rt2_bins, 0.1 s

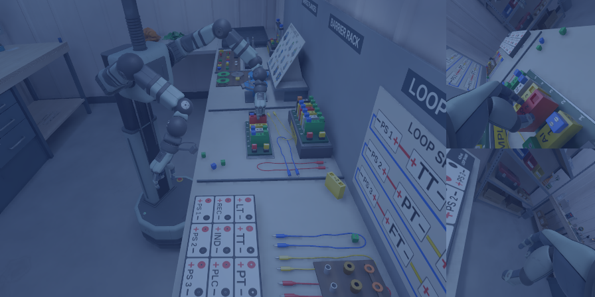R 511 -418 146, 0 0 -100, -26 -97 -1, 33, tips 12 8 104, 13 71 106, 5 37 62, -8 34 55. L 573 190 109, -1 0 -100, -50 86 0, 10, tips 13 -22 104, 13 -52 105, 5 -38 52, -9 -36 47. Base. Camera 1097 -883 796, -46 66 -59, 84 53 -7

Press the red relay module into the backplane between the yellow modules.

0 128 128 128 128 128 128 148 128 128 128 128 128 128 128 128 128 128 128 128 128 128 127 128 128 128 255 128 128 128 128 128 128 128 128 128 128 128 128 128 128 128
